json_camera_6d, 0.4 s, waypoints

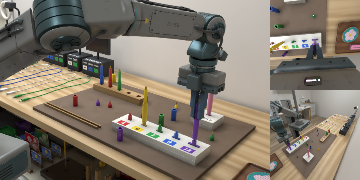R 165 61 845, -3 94 34, 77 24 -59, 9. Camera 1281, 3 -94 -35
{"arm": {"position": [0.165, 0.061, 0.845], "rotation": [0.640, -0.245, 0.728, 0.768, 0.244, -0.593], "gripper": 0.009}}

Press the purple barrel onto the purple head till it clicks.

{"arm": {"position": [0.165, 0.069, 0.848], "rotation": [0.641, -0.245, 0.728, 0.767, 0.244, -0.593], "gripper": 0.000}}
